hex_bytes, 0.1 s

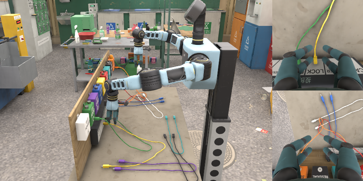R 9 541 1707, -1 100 0, -4 0 -100, 31, tips 19 -24 131, 19 23 131, -19 23 131, -19 -24 131. L -145 725 1229, -4 100 0, -9 0 -100, 25, tips 18 21 131, 19 -20 131, -19 -20 131, -19 20 131. Base. Camera 1657, -1 40 92, 100 1 0

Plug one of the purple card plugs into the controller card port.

800800800800800800B868008008008008008008008008008008008008B78DC72681480D81CC75800800800800800800800800800800800800800800800
